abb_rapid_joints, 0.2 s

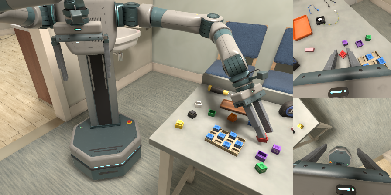R joints 104 11 -86 85 -77 97 -104, 602 29 228, 0 0 -100, 0 -100 0, 128. L joints 84 63 -97 77 55 -48 56, 782 626 39, 61 28 -74, 42 -91 0, 39. Torso joints 640. Camera 1201 121 498, -83 15 -53, 18 98 0
T_ROB_R: MoveAbsJ [103.7,10.9,-86.1,85.3,-77.1,97.4,-104.2], vmax, fine, tool0;
T_ROB_R: g_MoveTo 128.0;
T_ROB_L: MoveAbsJ [83.9,62.6,-96.6,77.4,55.0,-48.4,56.2], vmax, fine, tool0;
T_ROB_L: g_MoveTo 39.0;
Set_torso [640.1];

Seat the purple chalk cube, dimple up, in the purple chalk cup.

T_ROB_R: MoveAbsJ [103.7,10.9,-86.1,85.3,-77.1,97.4,-104.3], vmax, fine, tool0;
T_ROB_L: MoveAbsJ [85.4,59.5,-95.7,74.3,54.3,-53.5,60.0], vmax, fine, tool0;
